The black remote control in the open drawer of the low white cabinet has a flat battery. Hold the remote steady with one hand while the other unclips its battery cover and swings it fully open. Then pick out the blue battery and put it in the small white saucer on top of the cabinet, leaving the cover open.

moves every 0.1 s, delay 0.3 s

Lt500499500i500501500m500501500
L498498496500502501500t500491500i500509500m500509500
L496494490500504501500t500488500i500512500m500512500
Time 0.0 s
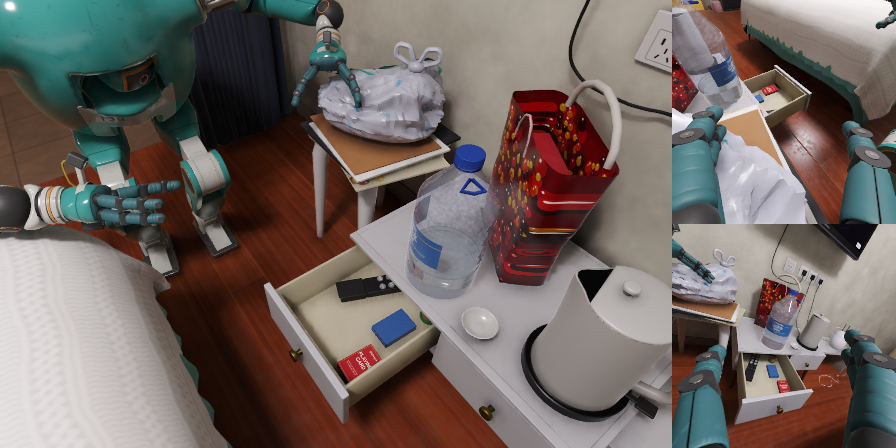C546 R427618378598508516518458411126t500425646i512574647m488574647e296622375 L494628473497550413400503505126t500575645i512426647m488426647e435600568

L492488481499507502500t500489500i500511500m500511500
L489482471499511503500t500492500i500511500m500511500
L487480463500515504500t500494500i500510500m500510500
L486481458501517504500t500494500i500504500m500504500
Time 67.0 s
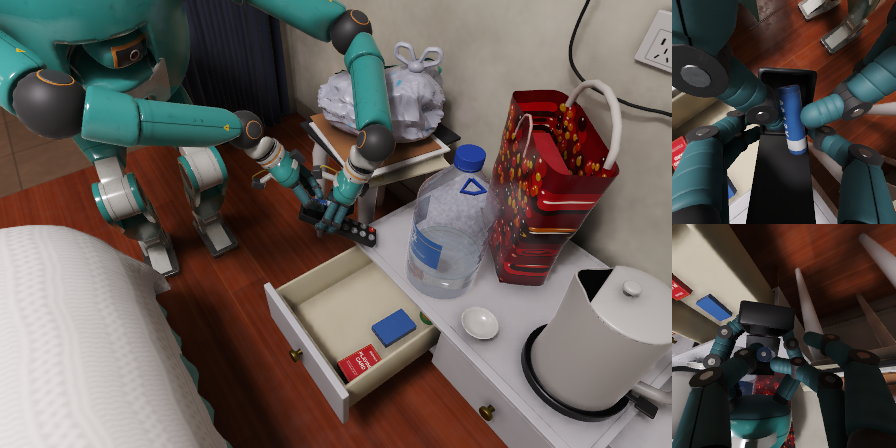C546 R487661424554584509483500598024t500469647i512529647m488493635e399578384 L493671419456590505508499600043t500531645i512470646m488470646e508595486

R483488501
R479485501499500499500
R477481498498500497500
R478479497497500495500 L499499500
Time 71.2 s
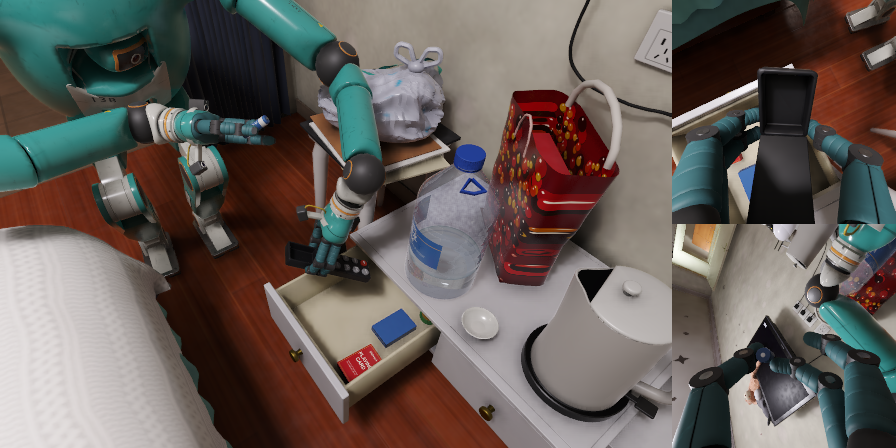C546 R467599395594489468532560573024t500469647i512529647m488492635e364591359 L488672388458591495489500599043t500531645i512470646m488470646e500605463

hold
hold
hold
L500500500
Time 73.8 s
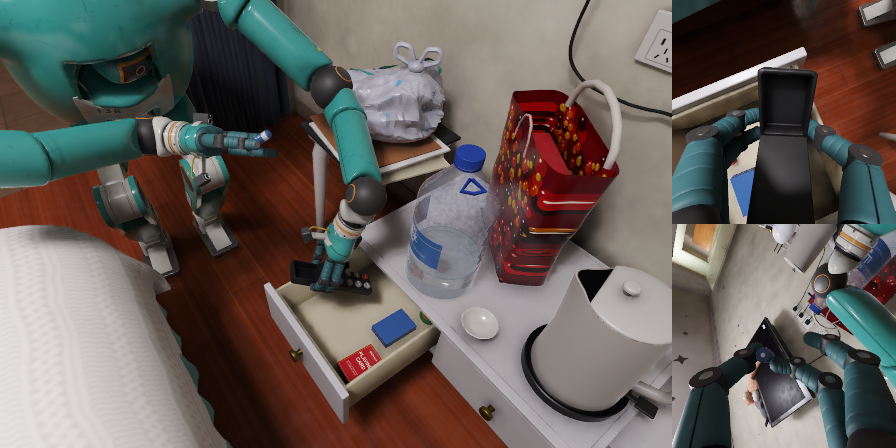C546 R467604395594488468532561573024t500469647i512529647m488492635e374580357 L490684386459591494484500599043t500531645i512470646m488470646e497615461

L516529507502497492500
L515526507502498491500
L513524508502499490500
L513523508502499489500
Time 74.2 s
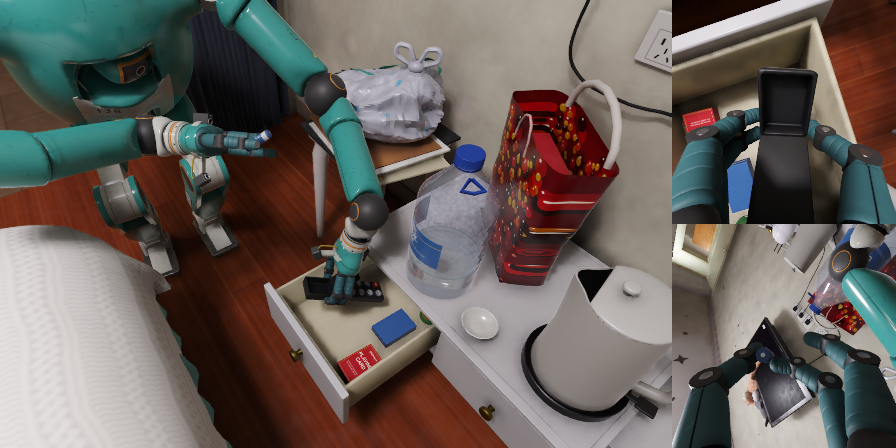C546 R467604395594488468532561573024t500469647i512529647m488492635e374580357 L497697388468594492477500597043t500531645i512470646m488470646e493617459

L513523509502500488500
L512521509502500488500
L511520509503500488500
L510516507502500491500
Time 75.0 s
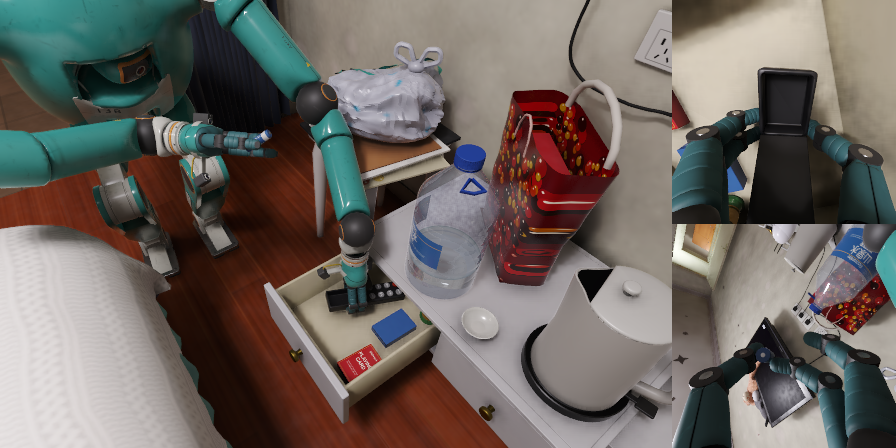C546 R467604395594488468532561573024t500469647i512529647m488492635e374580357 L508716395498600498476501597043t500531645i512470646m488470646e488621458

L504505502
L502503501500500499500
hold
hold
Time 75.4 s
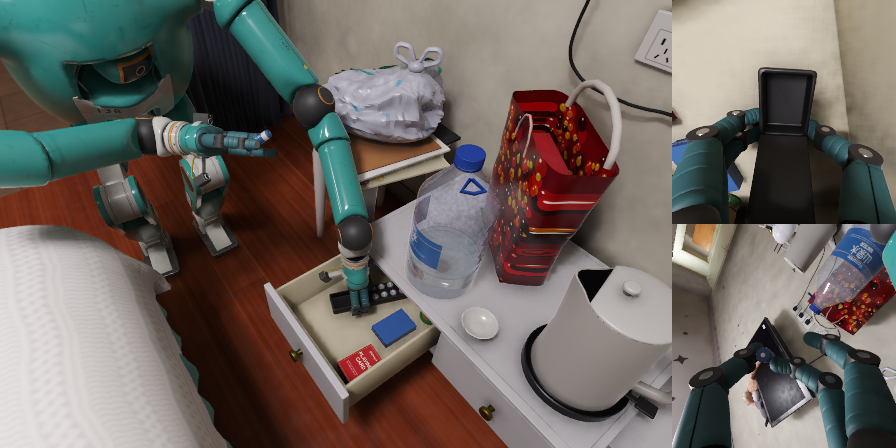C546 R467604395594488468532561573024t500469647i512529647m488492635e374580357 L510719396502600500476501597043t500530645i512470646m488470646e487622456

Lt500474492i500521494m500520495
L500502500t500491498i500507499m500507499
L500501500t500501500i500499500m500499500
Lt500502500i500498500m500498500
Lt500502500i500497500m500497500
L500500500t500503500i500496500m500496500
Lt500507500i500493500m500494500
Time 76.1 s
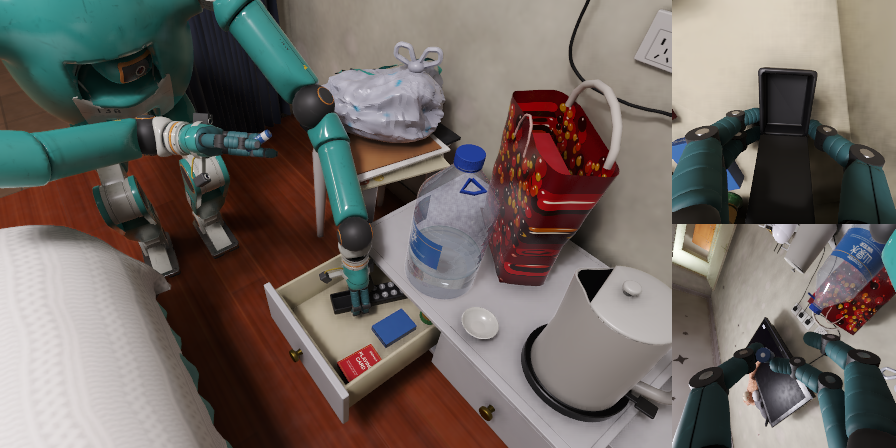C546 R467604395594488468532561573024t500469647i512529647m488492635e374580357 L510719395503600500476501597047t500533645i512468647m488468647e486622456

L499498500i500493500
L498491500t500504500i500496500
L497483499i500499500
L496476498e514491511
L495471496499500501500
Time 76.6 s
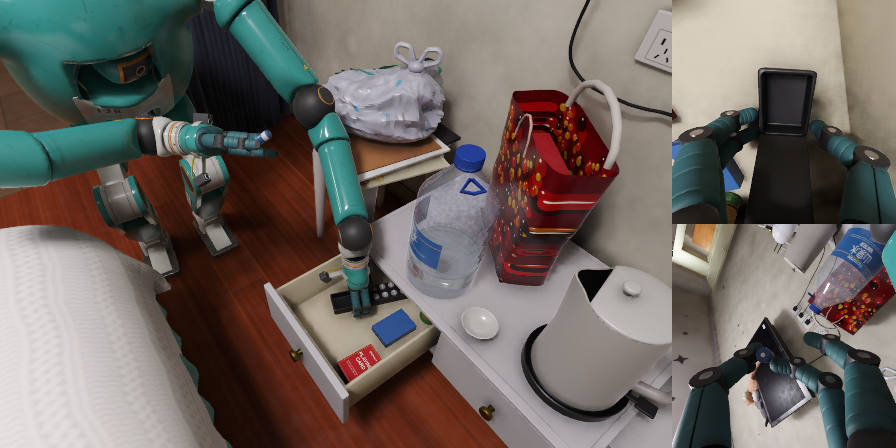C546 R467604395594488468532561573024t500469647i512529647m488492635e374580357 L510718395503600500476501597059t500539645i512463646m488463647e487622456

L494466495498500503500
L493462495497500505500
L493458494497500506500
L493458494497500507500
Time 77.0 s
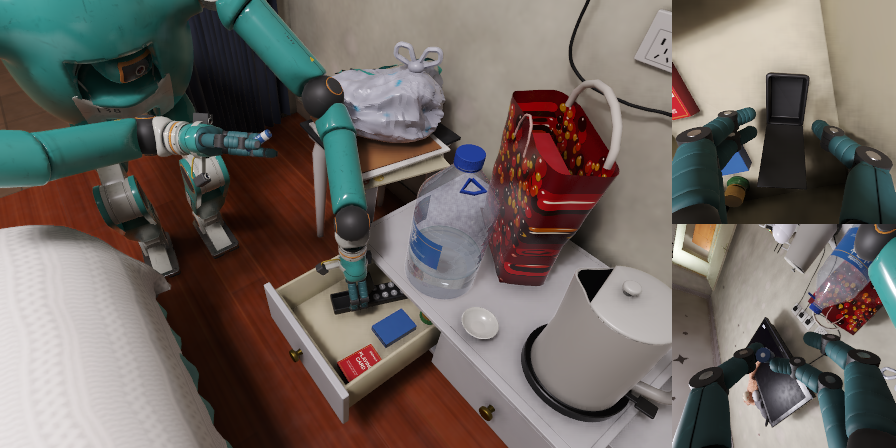C546 R467604395594488468532561573024t500469647i512529647m488492635e374580357 L509709394503600499476502597061t500540645i512461646m488462646e492619461

L495467495497500506500
L496478497498500504500
L498490498
hold
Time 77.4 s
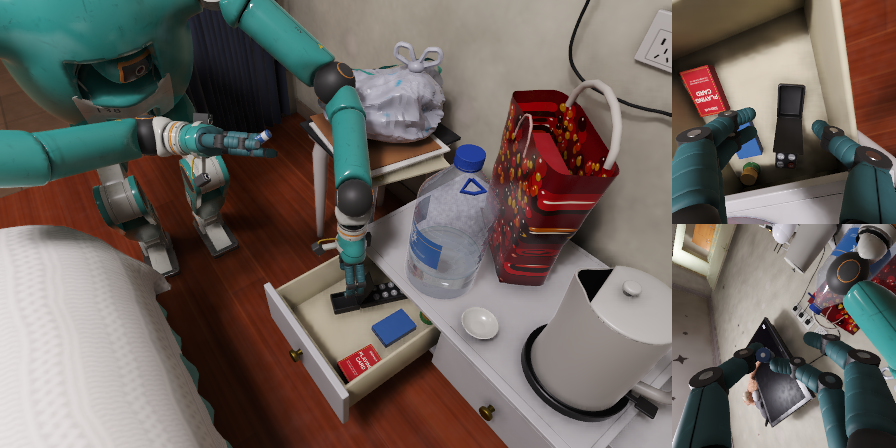C546 R467604395594488468532561573024t500469647i512529647m488492635e374580357 L505691392495600494476505597061t500540645i512461646m488462646e499614467

L500500500
hold
hold
hold
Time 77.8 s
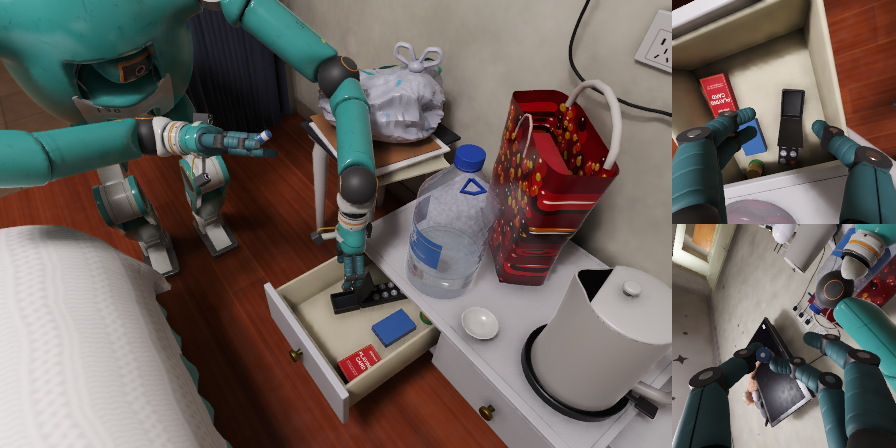C546 R467604395594488468532561573024t500469647i512529647m488492635e374580357 L504685391491599492476505597061t500540645i512461646m488462646e500612468

L498493501499501502500t500492500i500508500m500508500
L495483503499503504500t500488500i500512500m500512500
L492471505499504507500t500488500i500512500m500512500
L489461507499505511500m500507500
L487454508498506513500t500492499i500507499m500507499e513483511
L486450508498507513500t500498500i500503500m500503500
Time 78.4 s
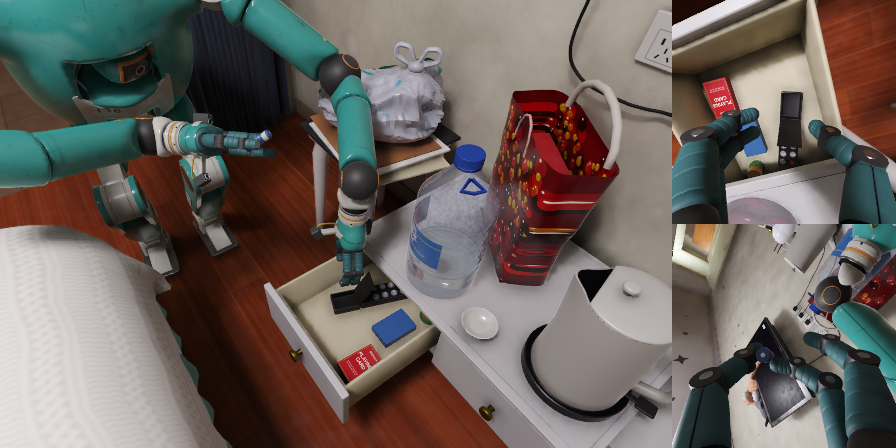C546 R467604395594488468532561573024t500469647i512529647m488492635e374580357 L503681391488599491478506597049t500534645i512467647m488468647e502611469

L487449506498507514500t500493499i500506499m500506499
L487449505498507514500t500482494i500514496m500514496
L488449504497507514500t500497500i500503500m500503500
L489448503497507514500t500505502i500497501m500497501
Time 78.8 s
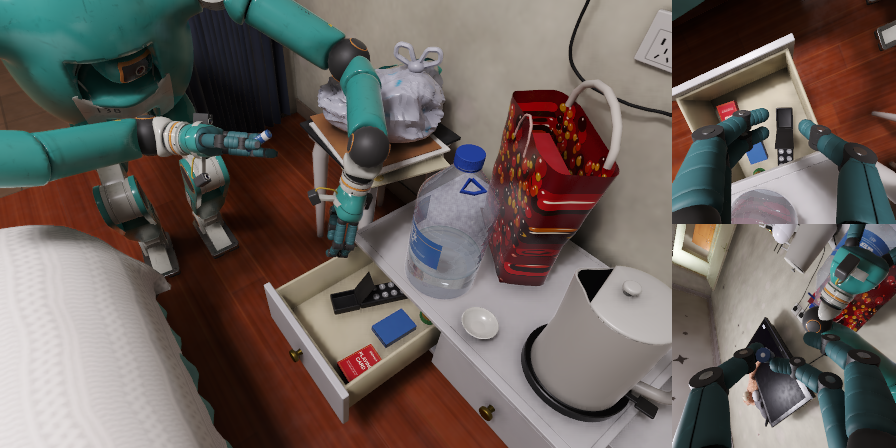C546 R467604395594488468532561573024t500469647i512529647m488492635e374580357 L497662394471595490485505599031t500524645i512476646m488477646e507604474

L489449502497506514500m500493502
L490449500497506514500i500496501
L491449499496506514500
L491449498496506514500e505483491
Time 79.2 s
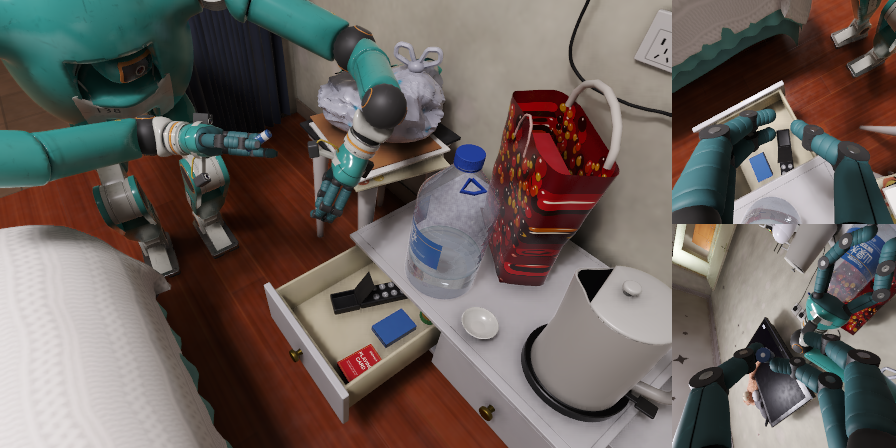C546 R467604395594488468532561573024t500469647i512529647m488492635e374580357 L491639396450586491494508600019t500518644i512482645m488482645e510599475

L491449497496506514500e505479490
L492449496495506514500e505478489
L491454495495505513500e503482490
L489462495497504511500e501489490
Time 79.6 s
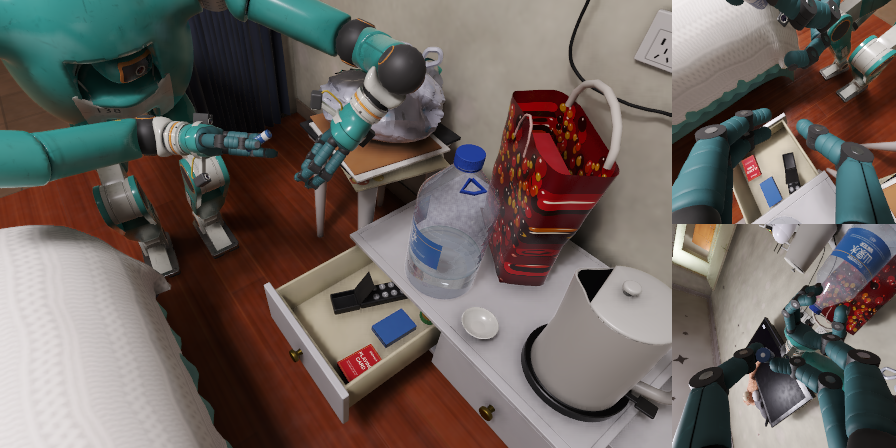C546 R467604395594488468532561573024t500469647i512529647m488492635e374580357 L486616396433574491501513599027t500523645i512478646m488478646e511593472

L486476496498502507500
L485490497
L490497499500500501500
L497500500500500501500
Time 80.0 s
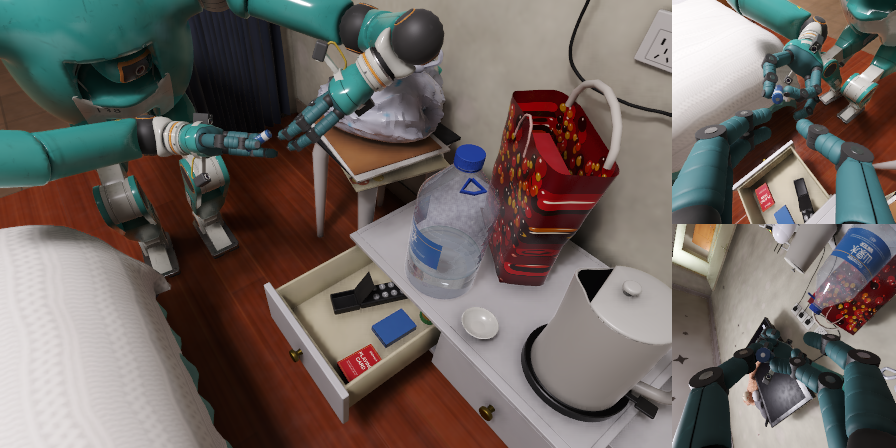C546 R467604395594488468532561573024t500469647i512529647m488492635e374580357 L482595394420559492506520598027t500523645i512478646m488478646e513586467

hold
hold
hold
L497504500t500499500
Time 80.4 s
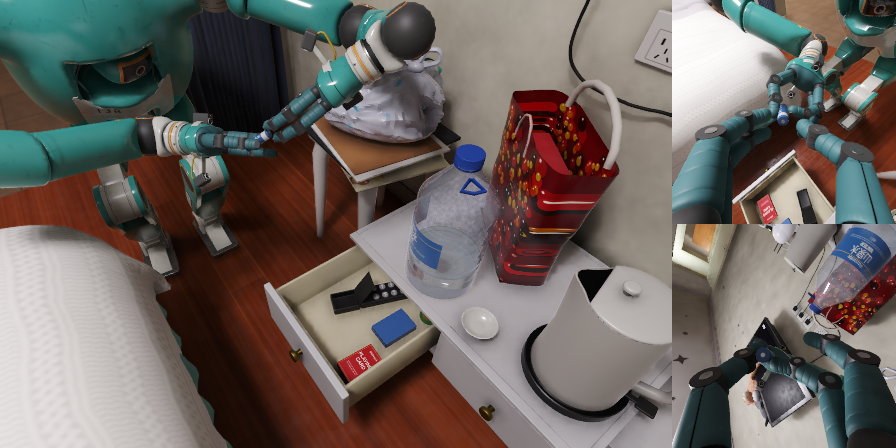C546 R467604395594488468532561573024t500469647i512529647m488492635e374580357 L477593393418557493506521598027t500523645i512478646m488478646e512586466

L494507500t500491497i500506498m500506498
L493507500t500497500i500503500m500502500
L493506500t500493498i500506499m500505499
L493505500t500484493i500513496m500513496
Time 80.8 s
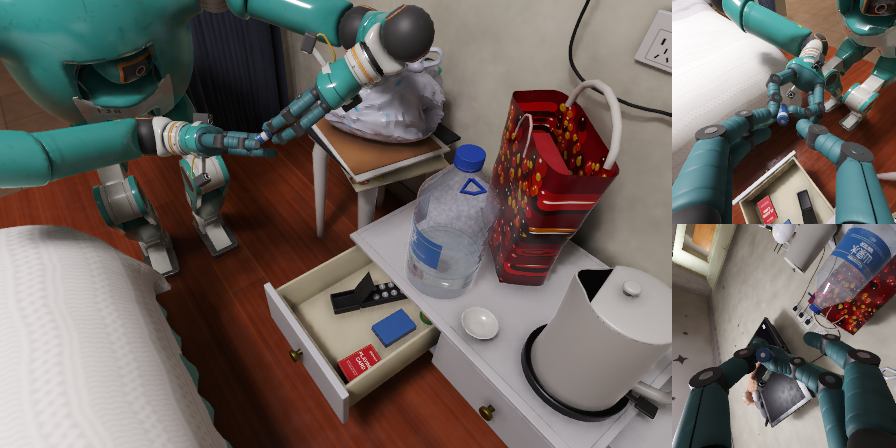C546 R467604395594488468532561573024t500469647i512529647m488492635e374580357 L477594393418556492505521598026t500522645i512478646m488478646e512587467

L493504500t500499500i500501500m500501500
L496503500t500507503i500496502m500497502
Lt500511505i500493503m500494503
Lt500506503
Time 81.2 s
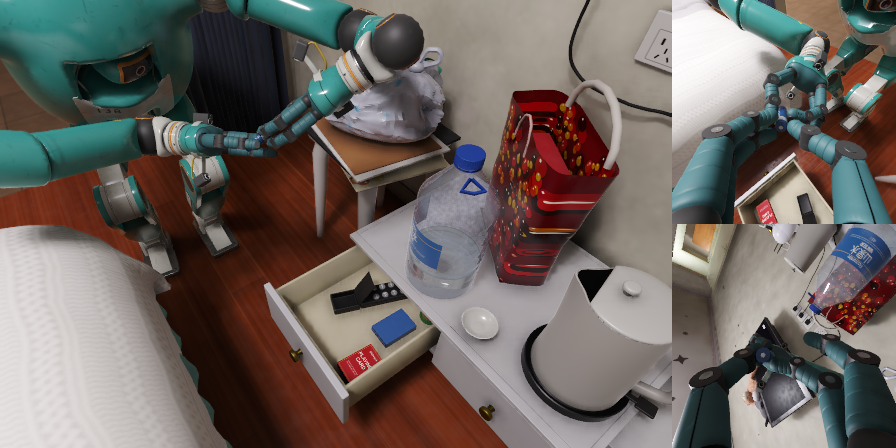C546 R467604395594488468532561573024t500469647i512529647m488492635e374580357 L474596393418556492506521598005t500510641i512488644m488487644e512588467

Lt500502501i500499501
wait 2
Lt500494500i500506500m500505500
hold
Lt500494500i500507500m500505500
Lt500494500i500507500m500505500
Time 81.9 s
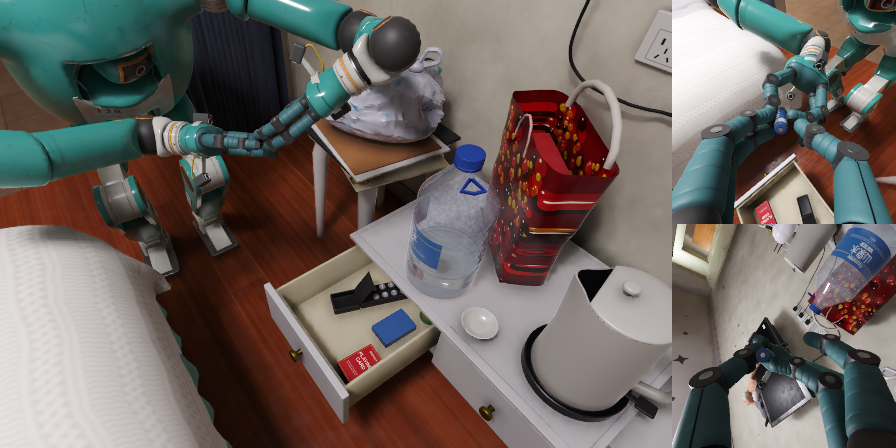C546 R467604395594488468532561573024t500469647i512529647m488492635e374580357 L473597393418556492505521598021t500520646i512482647m488482647e512589468

Lt500494499i500507499m500505500
Lt500494500i500502499m500505500
Lt500499500m500503500
Lt500495498i500506498m500503499
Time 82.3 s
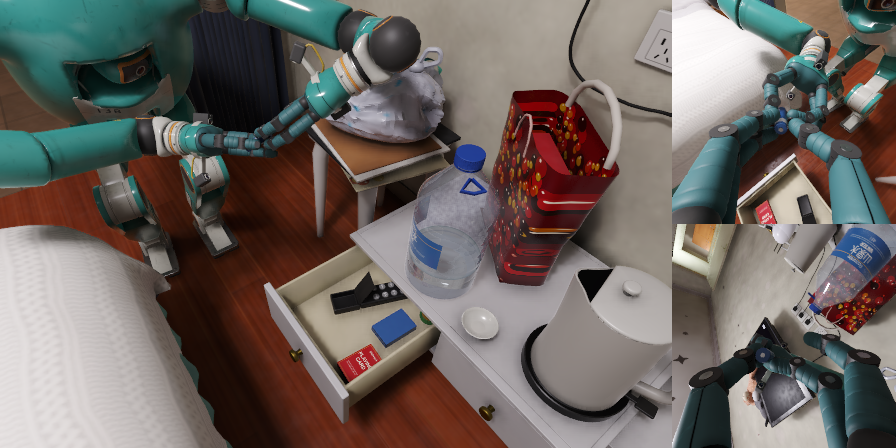C546 R467604395594488468532561573024t500469647i512529647m488492635e374580357 L473597393418556492505521598008t500513646i512488648m488487647e512589468

Lt500492496i500510497m500506497
Li500509497
hold
Li500507497
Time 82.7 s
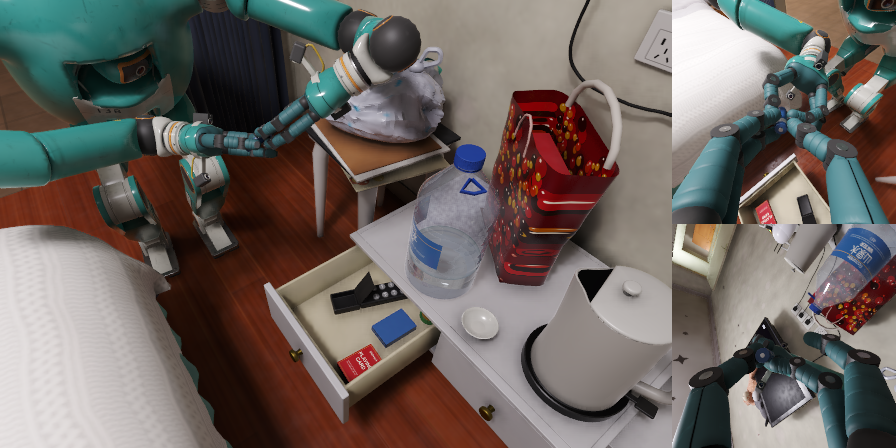C546 R467604395594488468532561573024t500469647i512529647m488492635e374580357 L473597393418556492505521598005t500511647i512489647m488489648e512589468

hold
hold
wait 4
Rt500483499m500503503
Rt500476497m500504504
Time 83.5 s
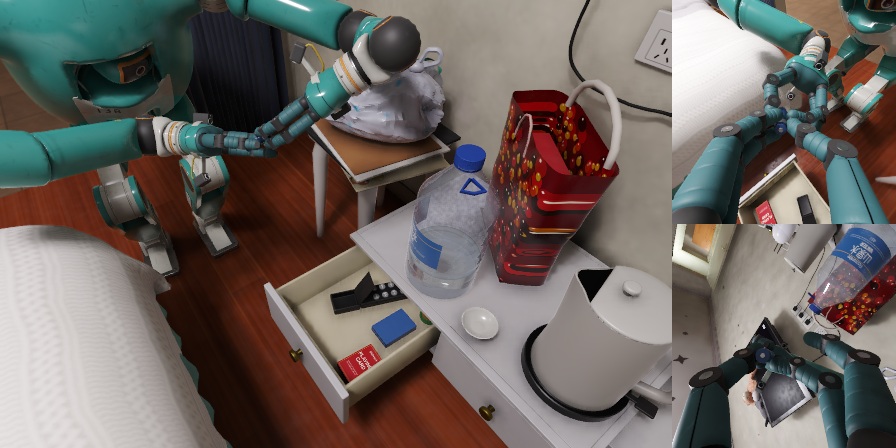C546 R467604395594488468532561573024t500469647i512529647m488492635e374580357 L473597393418556492505521598002t500510646i512491647m488490647e512589468

Rt500475497m500506506
Rt500494499m500503502
Rt500508501m500500499
Rt500513501
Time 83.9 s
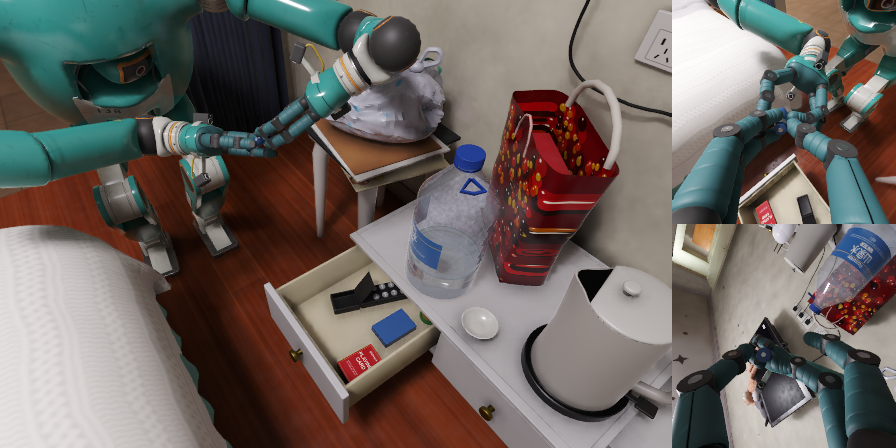C546 R467604395594488468532561573042t500452646i512529647m488494637e374580357 L473597393418556492505521598002t500510646i512491647m488490647e512589468

Rt500511500m500499498
Rm500500499
hold
hold
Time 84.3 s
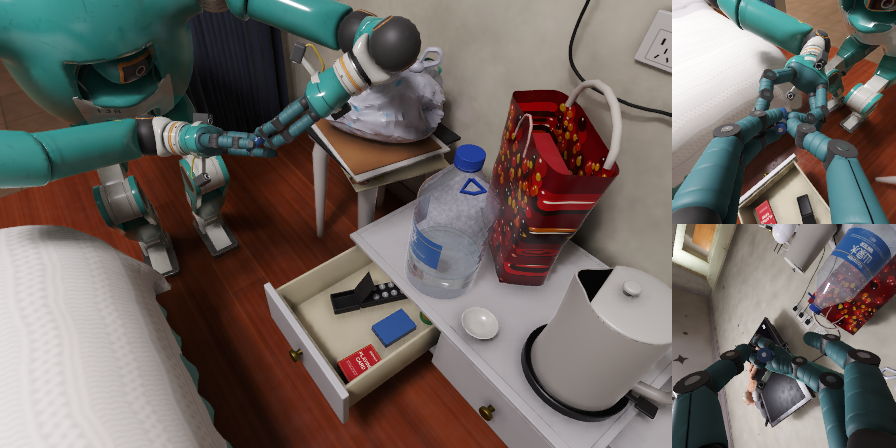C546 R467604395594488468532561573038t500456646i512529647m488494637e374580357 L473597393418556492505521598002t500510646i512491647m488490647e512589468

R499501501t500501500
R497503502
R494505501
R491506500
R487509499
R485511499 L501500499
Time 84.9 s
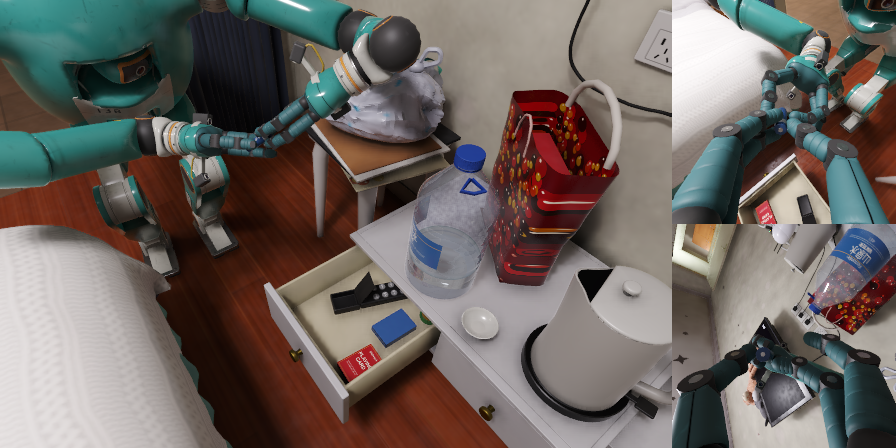C546 R467605395594488468532561573034t500461645i512529647m488494636e374581357 L473597393418556492505521598002t500510646i512491647m488490647e512589468

R487509498e493503498 L504502496499500497500
R490506499 L508505493498500493500i500506498
R494501499500500501500 L513509489498501488500
R498497498501501502500 L517512486497501484500
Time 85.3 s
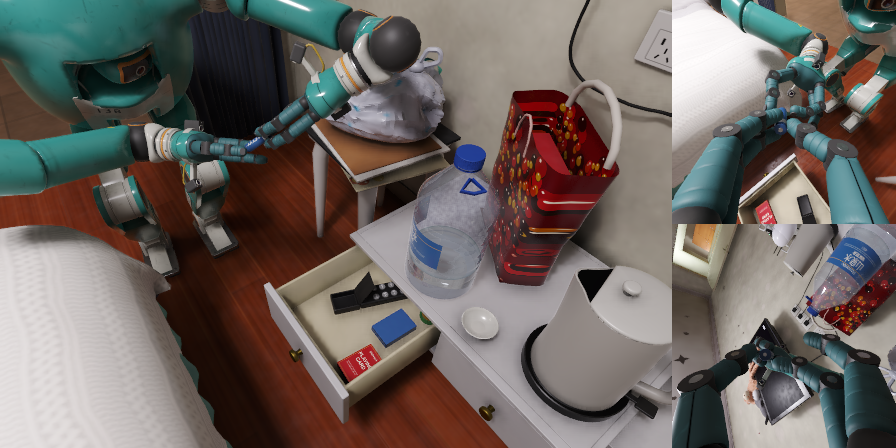C546 R462608395594488468532561573034t500461645i512529647m488494636e371584356 L473597393418556492505521598002t500510646i512491647m488490647e512589467

R500491496501501503500 L519513484496500482500
R500487496501501503500 L520513483496500482500
R500484495501502504500 L521513482496501481500
R500481495502502505500 L521514483496501481500
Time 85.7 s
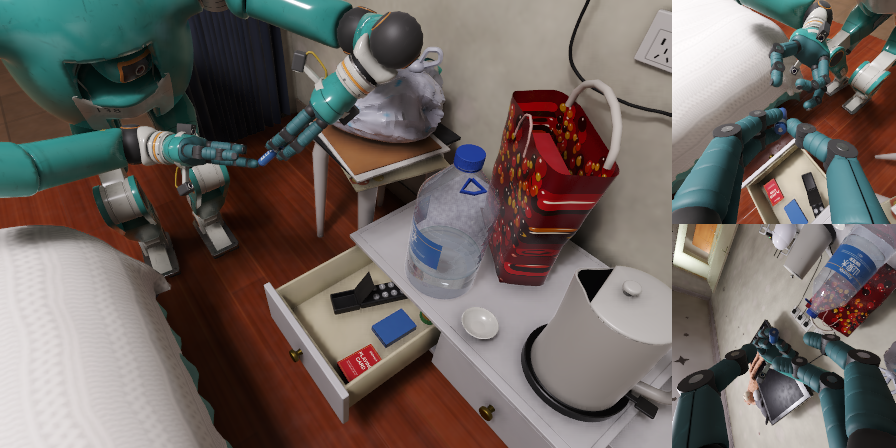C546 R459609394594490468532561573034t500461645i512529647m488494636e369583355 L479601389428569491510523597003t500510646i512491647m488490647e512586464

R501477493502502506500e499473495 L522514484497501481500
R502475492502502507500 L522514484497501481500
R503474491502503508500 L522514485497501481500
R503474492502503508500 L522514486498501481500
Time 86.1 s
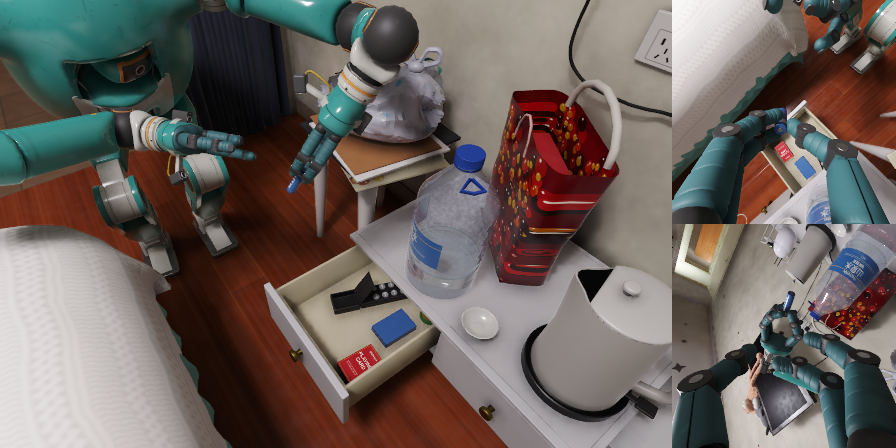C546 R459602392594496465530561574034t500461645i512529647m488494636e368577353 L488607381450585487518525595003t500510646i512491647m488490647e511582459

R505474492503503508500 L523515486498502481500
R506475491503503508500e498467501 L523515486498502481500
R508475491502503508500e498466501 L524515487498502481500
R509476491502503508500e499470503 L524514488499502481500
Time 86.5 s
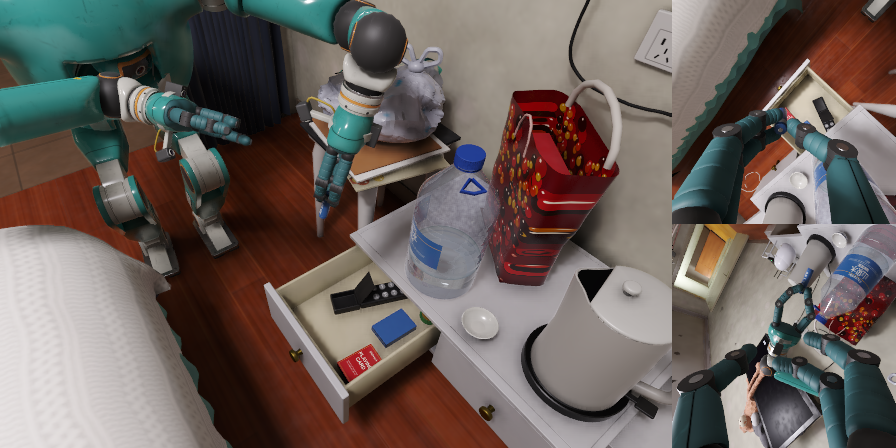C546 R460591388592508462526562575034t500461645i512529647m488494636e367564351 L499614374476596485527522594003t500510646i512491647m488490647e510580455

R511478491503503509500e500472505 L524516488500501481500
R513477491503503509500e500471506 L524515488499501481500
R514478491503503508500e502473508 L525515489500502481500
R515480491503503508500e504477508 L526515490501502481500t500491496i500507497m500506497e496499495
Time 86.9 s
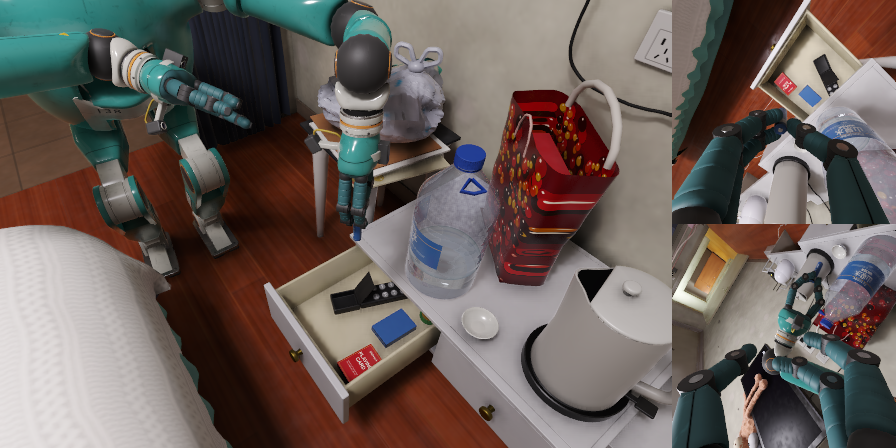C546 R463581384589521458522561576034t500461645i512529647m488494636e366550352 L510621369503599483535515592003t500510646i512491647m488490647e508580451

R517482491503503509500 L526516490501501481500t500490495i500508497m500507497e495503492
R518482492503503509500 L526517491501501481500
R519483492502502508500 L527515490501501481500
R520485493502502508500 L527515491501501481500m500508497
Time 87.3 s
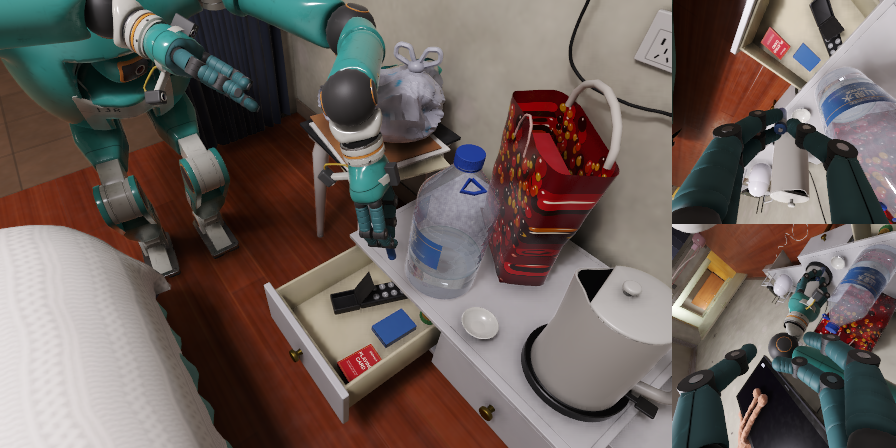C546 R469572380583534456517560578034t500461645i512529647m488494636e367538355 L522627364530594483540503591002t500510646i512491647m488490647e506579448

R519487493503502507500 L527516492502501481500
R516489495502502506500 L528517493502501481500
R513491495501502504500 L527516493502501482500
R511493496501502504500e510501506 L524515494502501484500
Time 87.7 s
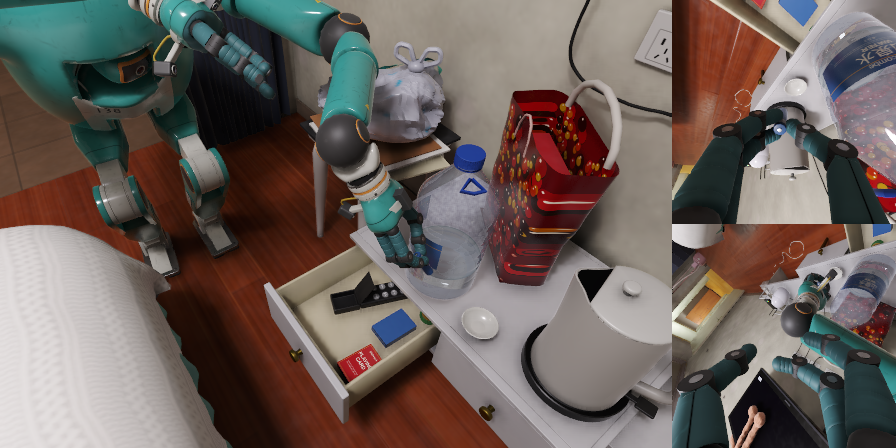C546 R477565377576546454513559580034t500461645i512529647m488494636e372531360 L535634360556582484541490591002t500510645i512491647m488490646e503583443

R507495497e509506503 L518511495502500488500
R504498498501500502500e506506501 L512507497501500492500
R502499499e504503501 Lt500492496i500507497m500507497
R501499500e501501500 Lt500493498i500506498m500506498
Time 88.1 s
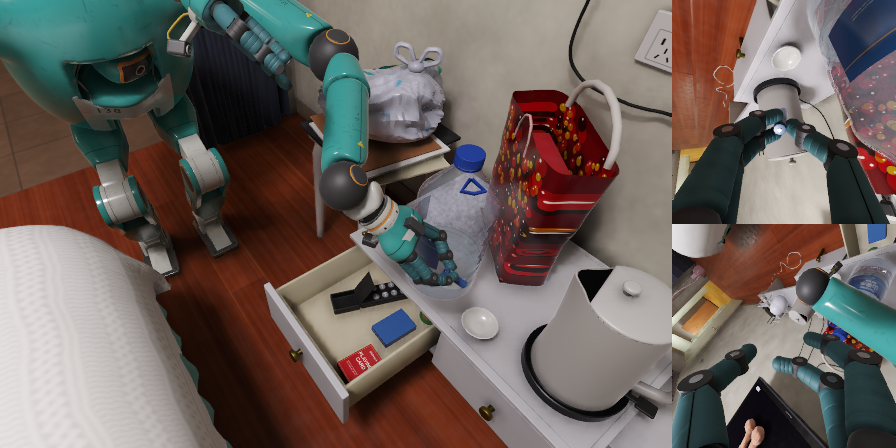C546 R483561374571553454511557581034t500461645i512529647m488494636e377530364 L547640357575565486537476590002t500510645i512491647m488490646e497587438

L500501500
Lt500493497
hold
R500501500 L500500500
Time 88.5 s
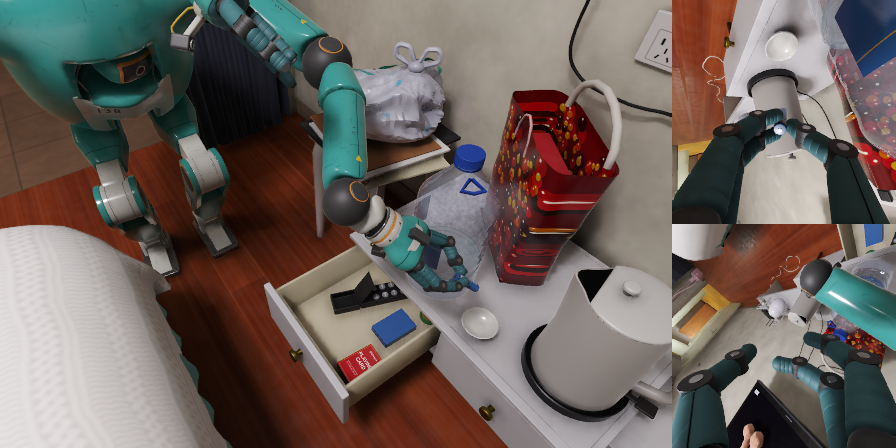C546 R484560374570555454509557582034t500461645i512529647m488494636e378531364 L550642356580559487535472589002t500510645i512491647m488490646e495589435

R500506499e504515496 L500505500e501510501
R501514499e507533492 L500515500e502525502
R502523498e510544490 L500524500501500500500e503536503
R501526499e510546490 L501527500e503540503
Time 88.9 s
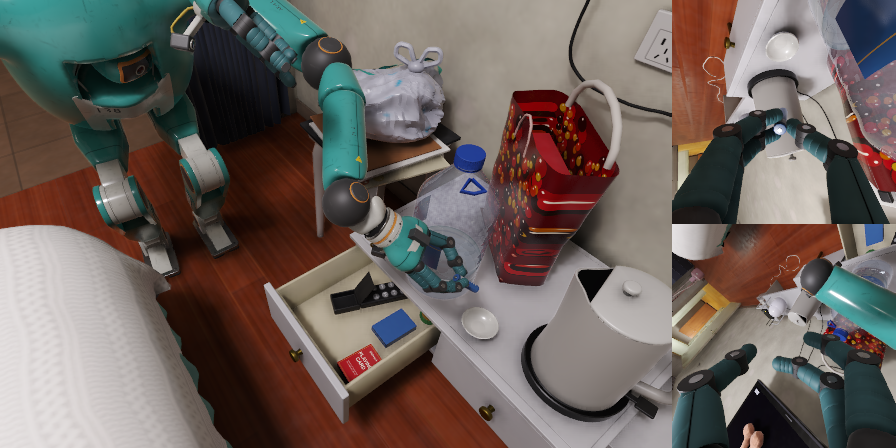C546 R484560374570555454509557582034t500461645i512529647m488494636e378531364 L550642356579559487535472589002t500510646i512491647m488490647e495589435

R500525500e509543491 L500525500e504538503
R500522500e509538493 L500522499e505534503
R500520500e508534494 L501519500e505533503
R500519500e508532495 L501518500e504532503
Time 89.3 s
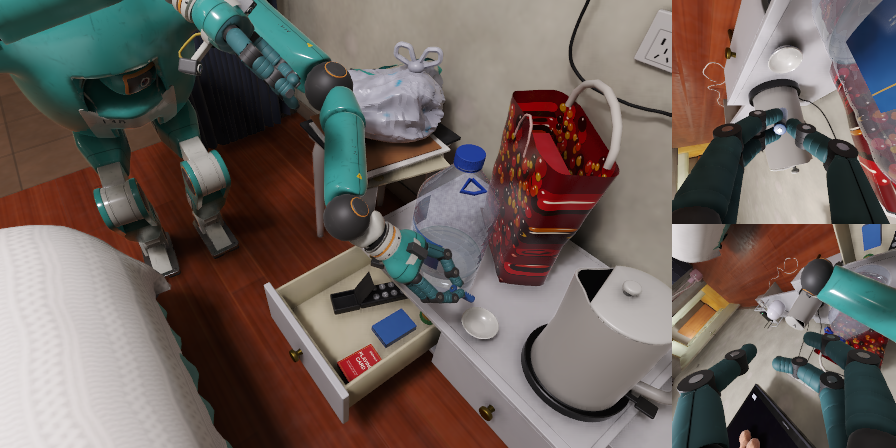C546 R485569373570555454509556582034t500461645i512529647m488494636e382549360 L550652356579560487536472589002t500510645i512491647m488490647e496603436

R499518501e508532496 L500517500e503531502
R499516501e509532497 L500516500499500499500e503531502
R500511501e509528498 L500510500e503529502
R500505502e507518500 Le500519502
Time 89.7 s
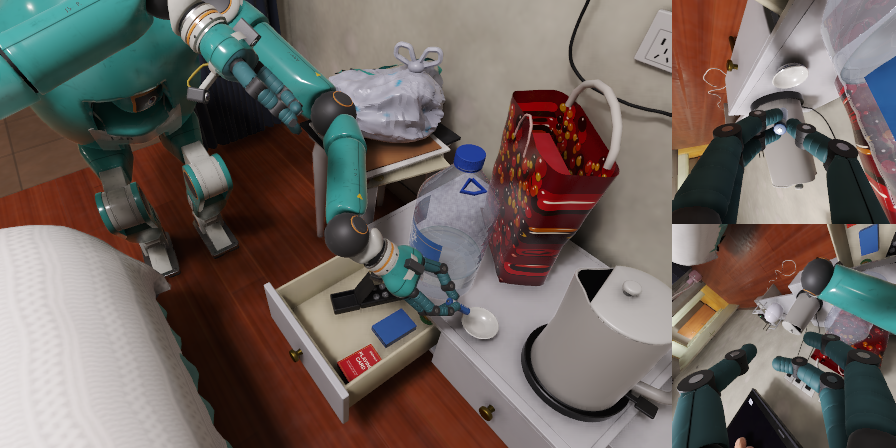C546 R485579373570555454509557582034t500461645i512529647m488494636e385564357 L550661356579560487536472589002t500510645i512491647m488490647e498618437

hold
hold
hold
hold
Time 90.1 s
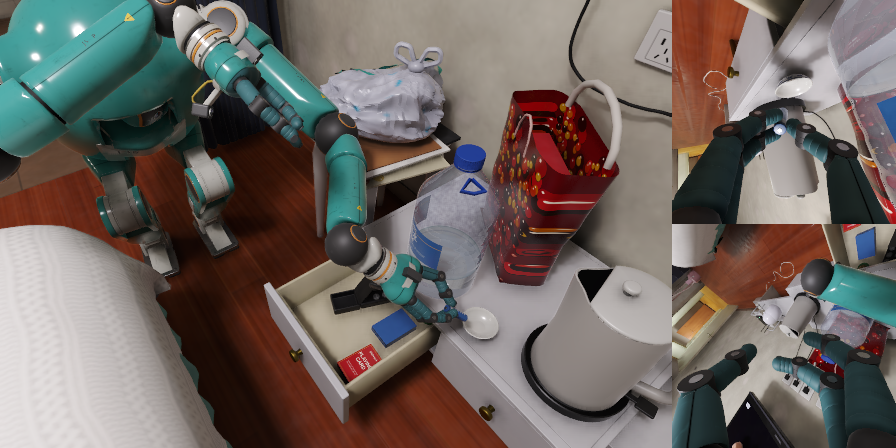C546 R484584374570555454509557582034t500461645i512529647m488494636e389576356 L550666356580559487536472589002t500510645i512491647m488490647e499629438

L502502501497497501500
L504503501494494502500
L507504501491492503500
L508504501488490503500
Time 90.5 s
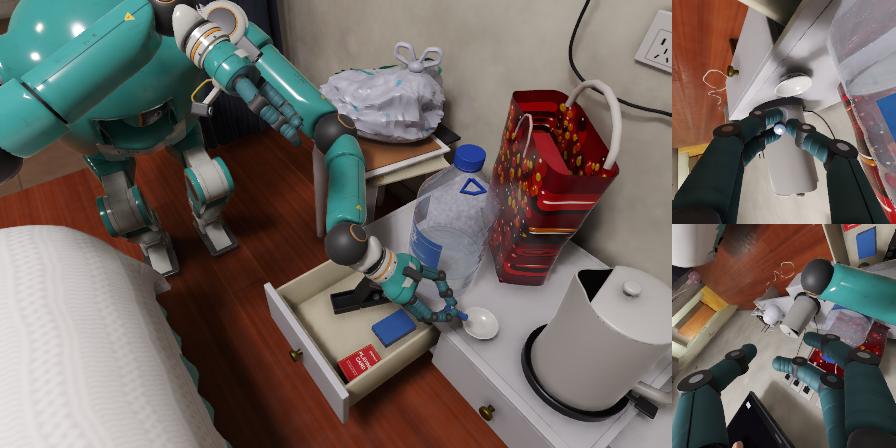C546 R484584374570555454509557582034t500461645i512529647m488494636e389576356 L550665356580559487535472589002t500510645i512491647m488490647e498629438

L509505502487488503500
L509505501487488504500
L509505501487488504500
L508505501488488503500
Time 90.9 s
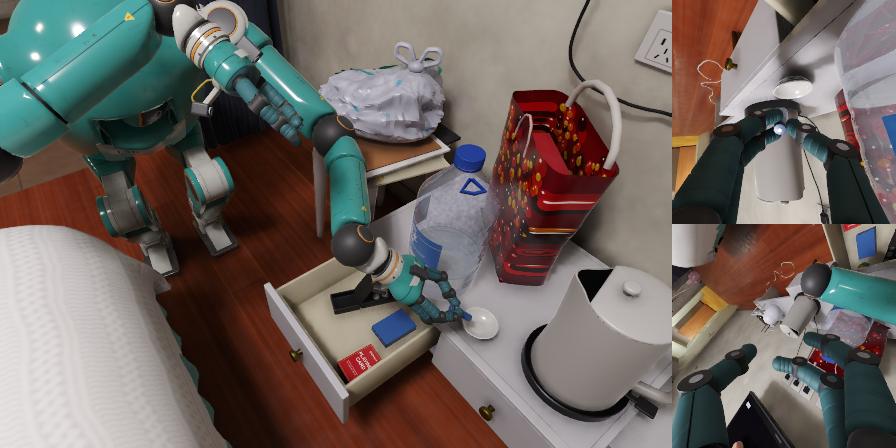C546 R484584374570555454509557582034t500461645i512529647m488494636e389576356 L553667356579560488525486596002t500510645i512491647m488490647e497630437

L508505502488488503500
L509504502487489504500
L509505502487489504500
L509505502487488504500
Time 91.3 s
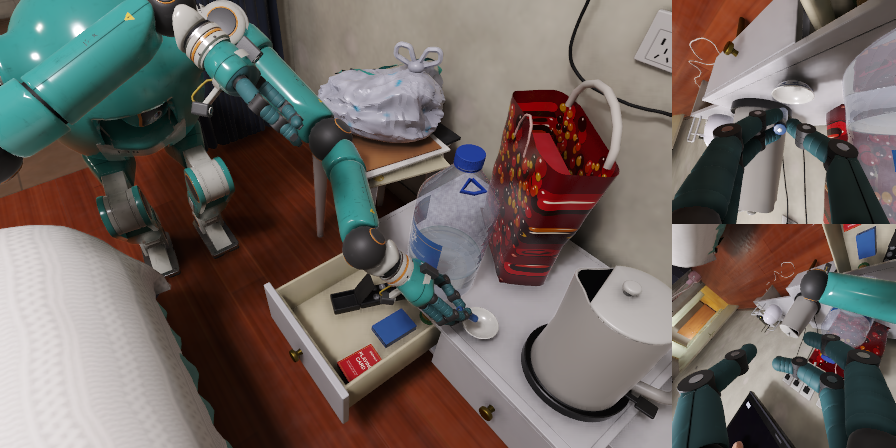C546 R484584374570555454509557582034t500461645i512529647m488494636e389576356 L557669357577563491507506600002t500510645i512491647m488490647e495631435

L508505501487489503500
L508505501489490503500
L508506501492492502500
L506507501495495501500
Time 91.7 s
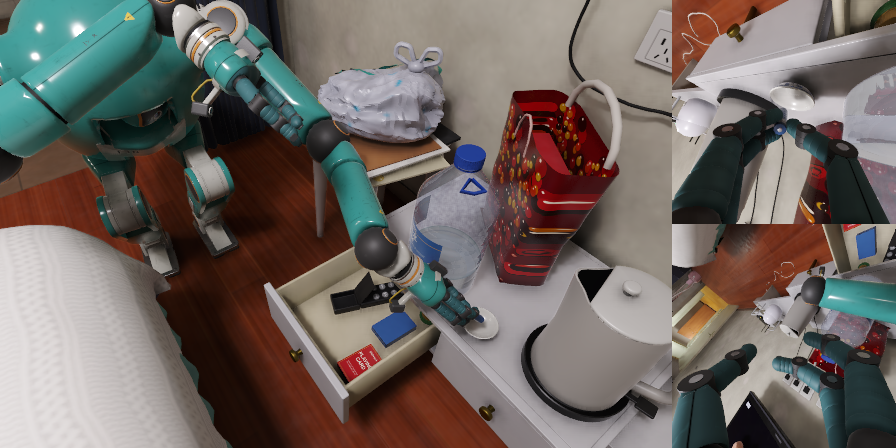C546 R484584374570555454509557582034t500461645i512529647m488494636e389576356 L561672358575565492489525596002t500510645i512491647m488490647e494631434

L505508501
L504508501
L504508500
L504509501
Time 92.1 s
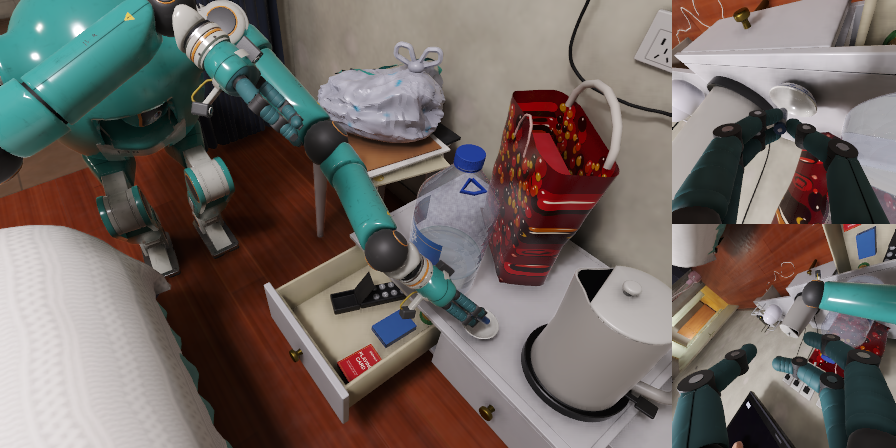C546 R484584374570555454509557582034t500461645i512529647m488494636e389576356 L564674359574567492477537590002t500510645i512491647m488490647e493630433

L504508501
L503507501
L501504500
L500501499
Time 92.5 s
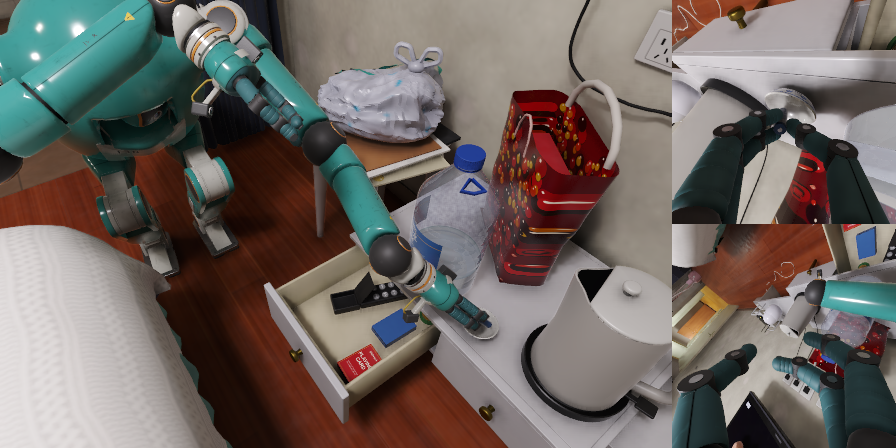C546 R484584374570555454509557582034t500461645i512529647m488494636e389576356 L566678359574567492476537590002t500510645i512491647m488490647e492630431

hold
L500500500
hold
hold
